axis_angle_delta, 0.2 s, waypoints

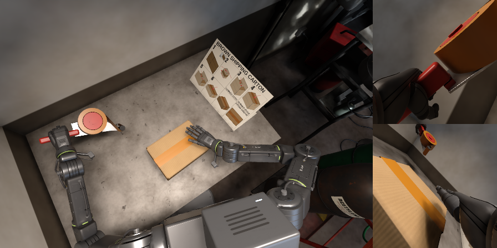R 402 -92 876, 23 16 -96, 78 56 28, 25, tips 47 87 62, 22 121 81, 4 129 86, -15 122 82, -34 103 72. L 552 470 1020, 62 39 -68, -75 6 -66, 0, tips 1 -21 100, 16 -25 67, 5 -26 67, -7 -22 66, -16 -25 67. Base. Camera 193 108 1821, 31 -16 -94, -26 -96 8

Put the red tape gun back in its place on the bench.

right position: 0.0 0.0 0.0; rotation: 0.66 -0.68 -0.31 0.7; gripper: 2.4; thumb: -0.1 0.1 0.0; index: 0.0 0.0 0.0; middle: 0.0 0.0 0.0; ring: 0.0 -0.1 0.1; little: 0.1 0.0 0.0
left position: 0.0 2.9 -5.8; rotation: -0.45 0.84 0.31 12.3; thumb: 0.2 -0.3 0.0; index: 0.0 0.0 -0.4; middle: -0.1 0.1 -0.6; ring: 0.0 0.0 -0.3; little: 0.3 0.2 -0.6
base: 0.0 0.0 0.0
